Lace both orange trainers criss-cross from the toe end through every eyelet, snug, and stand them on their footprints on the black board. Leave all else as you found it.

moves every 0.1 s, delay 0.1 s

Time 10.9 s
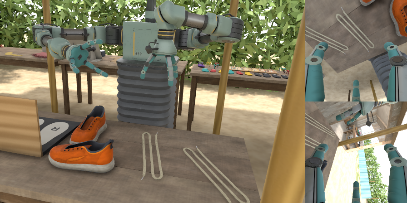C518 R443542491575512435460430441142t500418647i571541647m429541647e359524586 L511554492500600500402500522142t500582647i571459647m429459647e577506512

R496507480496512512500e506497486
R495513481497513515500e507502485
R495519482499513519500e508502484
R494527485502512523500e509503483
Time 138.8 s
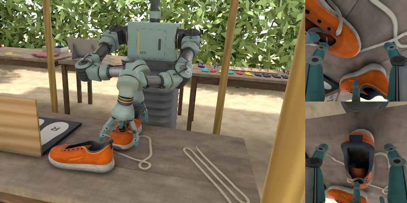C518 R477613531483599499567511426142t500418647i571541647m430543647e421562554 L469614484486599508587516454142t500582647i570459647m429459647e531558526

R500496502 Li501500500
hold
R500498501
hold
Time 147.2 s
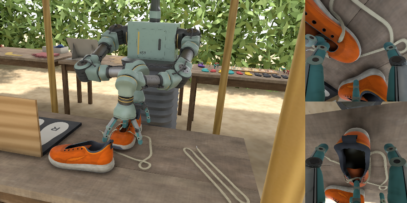C518 R479614530488599493567503426142t500418647i571541647m432541647e420562555 L473614487494599510589510455142t500581647i570461648m429459647e531557526

R505478498m488506494 L506477503i513494493
R505478499m489505494 L507478504i515494493
R503483499m489505494 L505484504
Rm488506494 Li516494492
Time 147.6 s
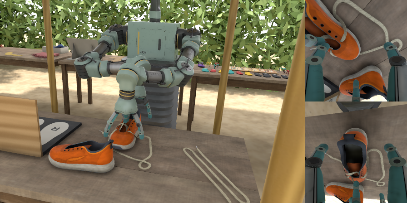C518 R481608530488599494567503426142t500418647i571541647m431540647e421557552 L474608487494599510589510455142t500581647i569460647m429459647e533555525

R500496498
Rm487507493 L500497503
Li516495492
R499497497 L501496503500501500500
R503491493499500500500 L505491499i517495491
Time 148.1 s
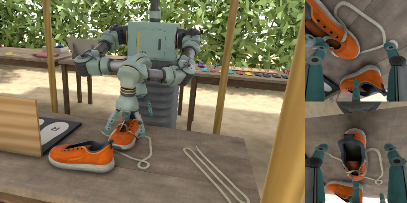C518 R481606530488599494567503426142t500418647i571541647m430540647e421555551 L475606487494599510589510455142t500581647i569459647m429459647e534554524

R507485488m487507493 L510485494
R511480483499499500500 L513480489501500500500
R513479482m487508493 L516479488i518495491
R517481485499499499500 L520482490
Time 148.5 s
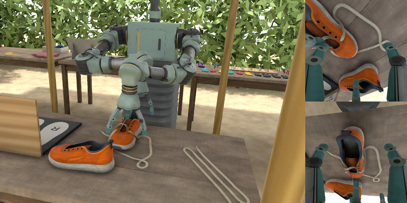C518 R483603527489599493568503426142t500418647i571541647m430540647e423552550 L477603484494599510589509455142t500581647i569459647m429459647e535552523

R520485489m487509492e520496494 L524486494500500500500
R523489491499499499500 L526488497500500499500
R524490492499499499500 L528489499500500499500i518495490
R525491492499499499500m486509492 L528490499500500499500
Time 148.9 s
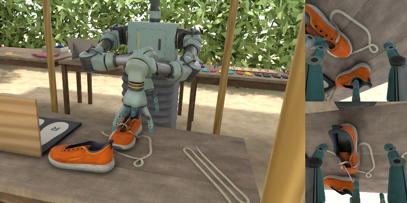C518 R490598523490599493568502427142t500418647i571541647m430540647e429549547 L484599480495599510590509457142t500581647i570459647m429459647e540549521

R525491492499499498500m485509492 L529490498500500499500
R528491492499498498500 L532490497500500498500i519495490
R531490491499498498500m485509491e530502498 L535489497501499498500
R534489490499498498500 L538489496500499498500i520495490
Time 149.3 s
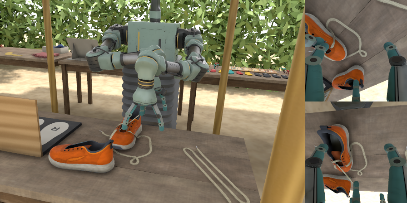C518 R499596521492599493570501428142t500418647i571541647m429541647e437547545 L494596478496600509590507458142t500581647i569459647m429459647e548548520

R536489490498498498500 L540489496500499498500i520494490
R536490490498498498500 L541489496500499498500i520494490
R534492490498498498500 L539492497501499498500i520494490
R527505491499498498500 L532504498501500498500
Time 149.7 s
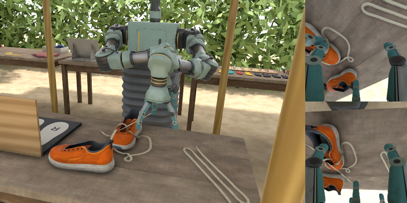C518 R511593519494599492571498430142t500418647i571541647m430540647e449546544 L507593475499600508592504460142t500581647i571460647m429459647e558546519

R520519492499499498500e523524509 L524518499501500498500i519494489
R514531494499499498500m484510490e519535513 L518530500500500498500i519493489
R511536494499499498500 L515535500
R508542495m484510490 L511542502
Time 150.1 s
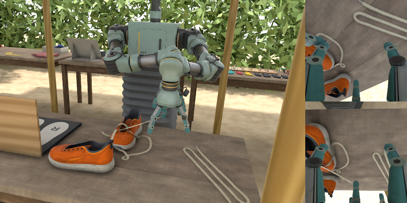C518 R520598517496600491573496431142t500418647i571541647m430540647e457551546 L517597473501600508592502461142t500582647i570460647m429459647e564548520

R504548496500500499500 L507548503499501500500i520492488
R501553497501500500500 L504554504
R499554497501500500500m484511490 L502554504498501500500i521492488
R498549497502500500500 L501550504498501501500
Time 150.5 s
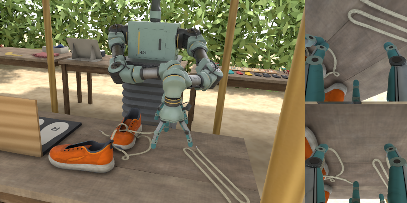C518 R523613516498600492573496432142t500418647i571541647m429540647e462563551 L520613472501600507592501462142t500582647i570460647m429459647e564557523

R497541498502500499500 L499542504497501501500i521492488
R498526504502500499500 L498527498
R499512510 L496512492
R501501516 L495501486
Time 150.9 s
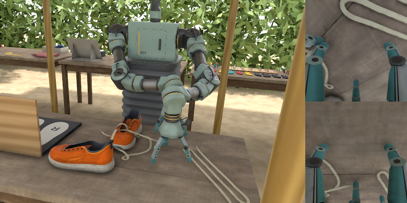C518 R524628516499600495573497432142t500418647i571541647m429541646e464571556 L520628472501600504592501462142t500582647i572459647m429459647e562565527

R501495518 L495495484
R501490515m494505496 L496489488i508495494
R501483510m501500501 L498482493i498499500
R501470505m511493507e499489492 L499470498i486505508
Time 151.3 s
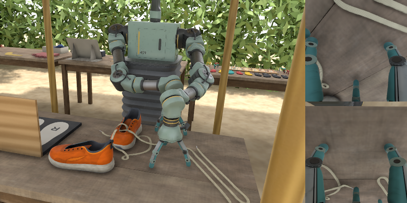C518 R524628521499600495573497432142t500418647i571541647m415550638e463573557 L519628466501600504592501461142t500582647i589453637m429459647e555562525

R500462503m513492508e499483489 L500461500i484506509
R500467501m511493506 L499466501i487505507
R499481501
hold
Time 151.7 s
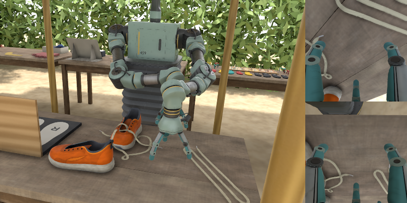C518 R525618522499600495573497432142t500418647i571541647m426543645e462568554 L519618465500600503592501461142t500582647i574458645m429459647e557558523

hold
L500498502
hold
hold
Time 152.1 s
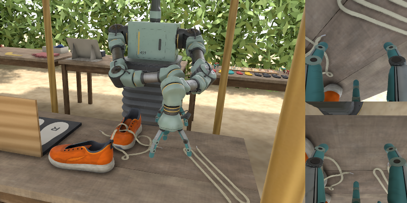C518 R525617522499600495573497432142t500418647i571541647m429541646e462567553 L519617465500600504592501461142t500581647i572459646m429459647e557557523

R499498502
R498498502
R498498502
hold
hold
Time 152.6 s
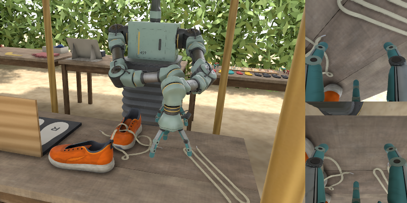C518 R525617522499600495573497432142t500418647i571541647m429541646e461567553 L519616465500600504592501461142t500581647i571459646m429459647e557557523

R492482501t500504500i496498500m504497500 L494481507
R484465500t500512500i489494500m511494500 L490467512
R471450499500498500500m510494500 L490466513
R461448500501496500500t500509500i492495499m510494500 L493480511
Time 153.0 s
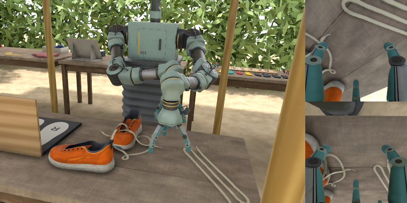C518 R522610522499600495573497432130t500427647i563537648m437537647e459564551 L517610467500600503592501461142t500581647i571459646m429459647e558556523

R454451501501495500500t500506500i492495500m510494500e455464484 L497492508500501500500
R451455501501495500500t500505500i491495500m510494500e453468489 L497497508
R449462502501495500500t500505500i490494500m510494500e452473494 L497498509500502501500
R448468502502495500500t500507500i491495500m510494500e451479499 L497498511
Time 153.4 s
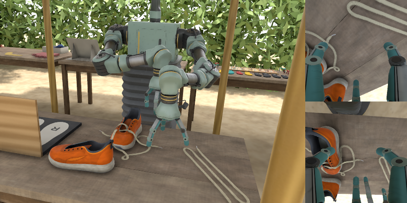C518 R507594522499600495577497436107t500435647i553531647m449529647e444552546 L516608470500600503592501460142t500581647i571459646m429459647e560555522

R446477502502495501500t500508500i491495500m510494500e452485503 L496498512500502501500
R446485502501495501500t500508500i490494500m510494498e453494508 L496498514499502501500
R447495502501496501500t500508499i490494497m510494493 L495498514499503501500
R449503501501496500500t500508500i490494493m510494490 L495497515
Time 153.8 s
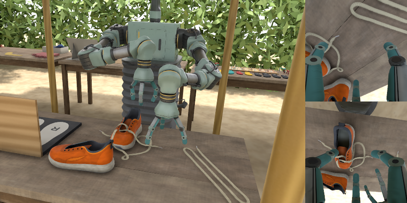C518 R489587523499600496580498441083t500445647i542524647m461522646e427546547 L515608473499600503591502458142t500581647i571459646m429459647e563556523

R452511502501496500500t500509500i490494489m511494489 L495497516500503501500
R456516501501496500500t500511495i490494489m510494492 L495498517500503501500
R460519502501496500500t500512492i490495493m509495496e472525520 L495498517500503501500e503508504
R464521501501497500500t500511488i491495496m508496498e476527521 L494498518499503501500
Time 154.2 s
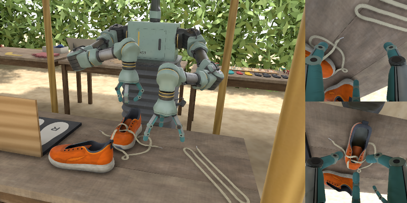C518 R473591523500600498583499444053t500458644i528516635m474514633e413549553 L513607478498600502589503455142t500581647i571459646m429459647e566558524

R468523501500497500500t500513490i492495498m511494499e481529521 L494497519499503502500
R471524501500497501500i489494499m509495500e485527520 L494497520499504502500
R474524502500497501500t500507498i496497500m504497500 L494497521500504502500
R476523502t500505500i496498500m503498500 L493498522500504501500
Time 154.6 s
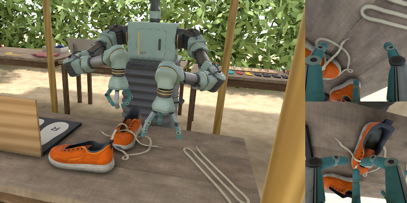C518 R462599524500600498585499448027t500472633i517510633m485509633e405558560 L511607484496600501587504451142t500581647i571459646m429459647e569560525

R478522501501498500500t500505500i497498500 L493498522499504501500
R480521501500498500500t500504500 L492498523499504501500
R482520501500497500500t500507500 L493497523499504502500
R484519501e499522516 L492497524499505502500
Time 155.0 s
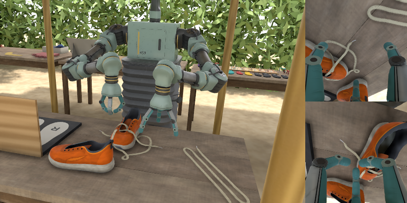C518 R455607524500600499587500450019t500478633i514508633m487507633e402565566 L509607492495600500585504447142t500581647i571459646m429459647e571561526

R486518501500498500500t500505500e501521514 L493497525499505502500
R487516501t500501499i498499499m502499499e502519513 L492497525499505502500
R489515502500498500500t500502498i495497497m505498497 L492498526499505502500
R490513501t500502500i500500501m500501500 L491498526499505502500
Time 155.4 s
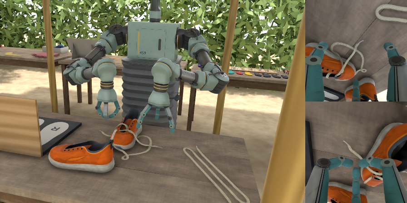C518 R450614524500600499588500452014t500483632i512507632m488507632e401572571 L506606500493600500582506443142t500581647i571459646m429459647e573562527

R492512501500498500500i501501501m498501501 L491498527499505502500
R492511501 L491497528499505502500
R493509501 L491497528499505502500
R494508501 L491497529499505502500e498507503
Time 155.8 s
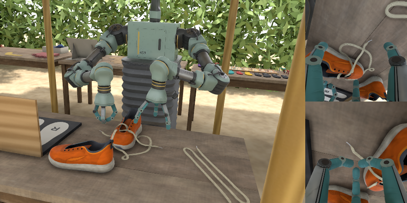C518 R447618524500600499589500454013t500485633i512507633m487507632e401576575 L503606509490600499578507438142t500581647i571459646m429459647e575564528

R495506501500499500500 L491497530499506502500
R496505501 L490497530499506502500
R497503501 L490497531498506502500
R498503501 L490498531498506502500
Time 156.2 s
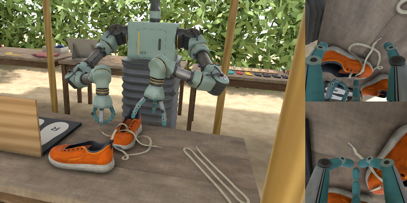C518 R445621524500600500589500454014t500485633i512507633m487507632e401578577 L500605518488599498573508433142t500581647i571459646m429459647e575565529

L490498532498506502500
L491498530499506502500
L493497522
hold
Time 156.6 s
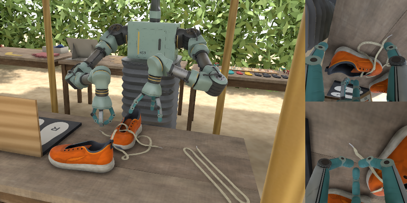C518 R444622524500600500589500454014t500485633i513507633m487507632e401579578 L497605528485599497568508427142t500581647i571459646m429459647e573566529

L499498504
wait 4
R501499501 L500499501
L500499500
hold
hold
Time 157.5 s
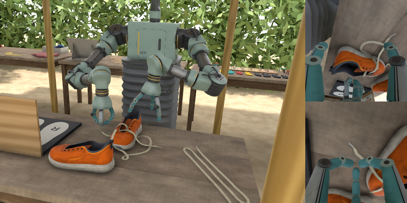C518 R444622524500600499589500454014t500485633i513507633m487507632e401579578 L497605530485599497568508427142t500581647i571459646m429459647e572566529

L500499501
hold
R501499501500498500500
R501503502500486500500
R502507503500473500500e511513505
R502511503500463500500e514518507
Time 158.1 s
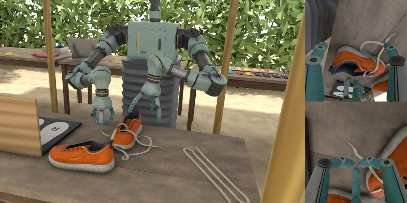C518 R445622524500600500591500458014t500485633i512507633m487507632e402579578 L496605530485599497568508427142t500581647i571459646m429459647e572566529

R503512503500459500500e515519508
R502513503500458500500e514517508
R503513503500458500500e514516508
R503513503500458500500e515516508
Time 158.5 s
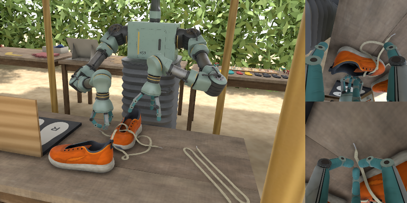C518 R445626525500600500600500501014t500485633i513507633m487507632e406585580 L496605530485599497568508427142t500581647i571459646m429459647e572566529

R503512503499460500500e514515508
R502511503499471501500e512512507
R501509502e509509505
R500508501
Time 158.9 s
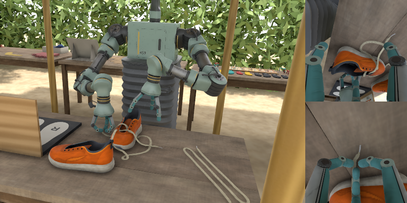C518 R446631526501600500589499545014t500485633i513507633m487507632e410590583 L496605530485599497568508427142t500581647i571459646m429459647e572566529

R500507501500499500500
hold
hold
hold
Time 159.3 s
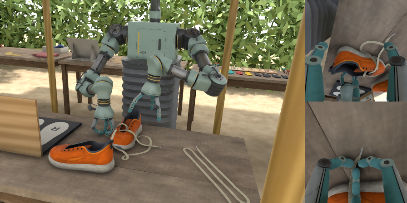C518 R446634526500600500587500549014t500485633i513507633m487507632e411592585 L496605530485599497568508427142t500581647i571459646m429459647e572566529

hold
Rt500505500i496497500m504498500
hold
Rt500505500i496497500m504498500
Rt500505500i495498500m504497500
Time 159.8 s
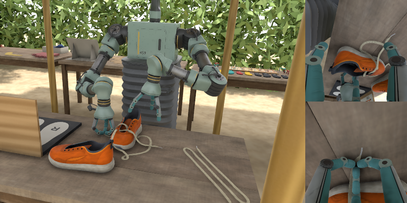C518 R446634526500600500587500549006t500489633i509505633m490506633e411592585 L496605530485599497568508427142t500581647i571459646m429459647e572566529

R500499501t500505500i495498500m504497500
Rt500505500i495497500m504497500
R500500501t500505499i495497499m505497499
Rt500501499i499499499m506497499
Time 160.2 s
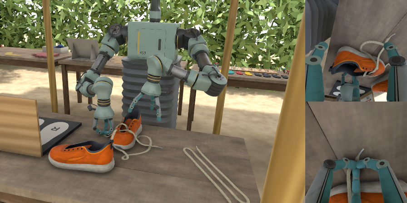C518 R446634526500600500587500549000t500493634i506504634m493504634e411592585 L496605530485599497568508427142t500581647i571459646m429459647e572566529

Rt500502498i498498498m502499498
Rt500504497i495496496m505497496
R500500501t500507496i492495494m508496494
hold
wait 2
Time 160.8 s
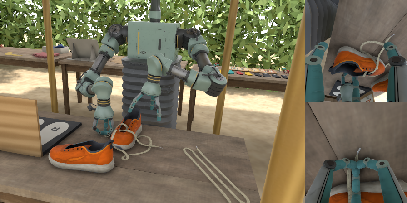C518 R446634526500600500587500549000t500494634i506504634m493504634e411592585 L496605530485599497568508427142t500581647i571459646m429459647e572566529

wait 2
R493491504500505500500
R486483504500510500500
R482471499500513500500e472474489
R485464491500514500500i492494494e473465480
R490455479500514500500e481458469
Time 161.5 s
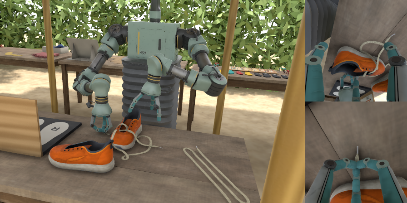C518 R443630526500600500591500542000t500494634i506505634m494504634e406589584 L496605530485599497568508427142t500581647i571459646m429459647e572566529

R495450470500515500500e492456463
R498446463500514500500e500454460
R499445462500514500500e504452460
R496444465500514500500e504452465
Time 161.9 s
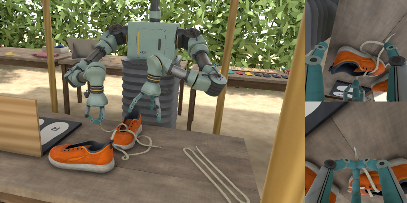C518 R440614517500600500597500526000t500494634i506505634m494504634e401574573 L496605530485599497568508427142t500581647i571459646m429459647e572566529

R490444470500514500500e498448471
R478446480500514500500e486446482
R467447489500515500500e478448492
R459448497500515499500e474454501
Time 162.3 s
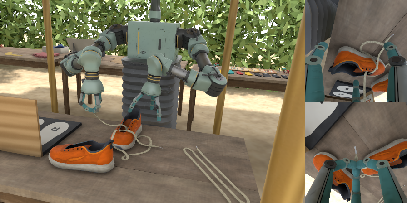C518 R437596506500600500600500510000t500494634i506505634m494504634e399556563 L497605530485599497568508427142t500581647i571459646m429459647e572566529

R456448500500515499500
R454449501500514500500
R454449502500514500500
R454449502500514500500
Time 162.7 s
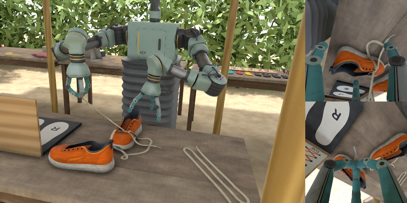C518 R422579505500600500600500492000t500494634i506505634m494504634e390540565 L496605530485599497568508427142t500581647i571459646m429459647e572566529

R455448502500514500500e483455511
R455449502500514501500e488454510
R455449502500514501500e490452511
R455449502500514501500
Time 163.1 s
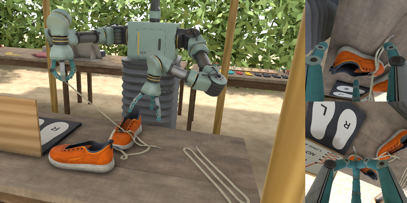C518 R407562506500600500597500476000t500494634i506505634m494504635e383525569 L496605530485599497568508427142t500581647i571459646m429459647e572566529

R455449502500514500500
R454448501500514500500e504458505
R457451501500514500500e509460500
R470464502500510501500
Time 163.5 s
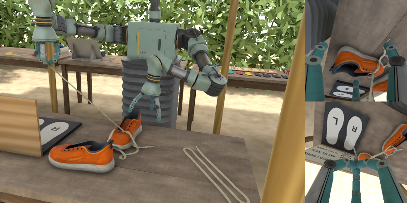C518 R391546506500600500592500460000t500494634i506505634m494504635e381510573 L496605530485599497568508427142t500581647i571459646m429459647e572566529

hold
hold
R501498501
hold
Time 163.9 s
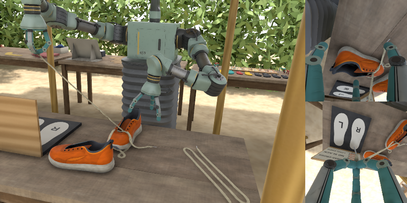C518 R383537507500600500588500452000t500494634i506505634m494504635e383502573 L496605530485599497568508427142t500581647i571459646m429459647e572566529

hold
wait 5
R502518505499508501500 L496490522501489497500e487486490
R504538508499515503500 L493483539502479494500e474469480
R504556511499521504500 L494482539502479493500e473467480
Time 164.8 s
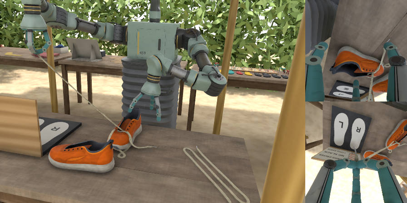C518 R383538507499600500587501451000t500494634i506505634m494504635e382503574 L496604531485599497569508429142t500581647i571459646m429459647e572566529

R503560512500523504500 Le484479488
R504561512499523504500 L501496508
R506560511499523504500
R511557510498523504500 L502499501
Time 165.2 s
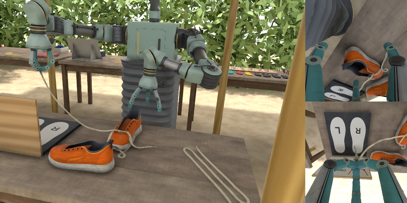C518 R383558510495600500572504430000t500494634i506505634m494504635e376514578 L495600541492600496582504443142t500581647i571459646m429459647e565557523

R515553510498523504500
R523547508498523504500
R531541506498523504500
R542534502498523505500
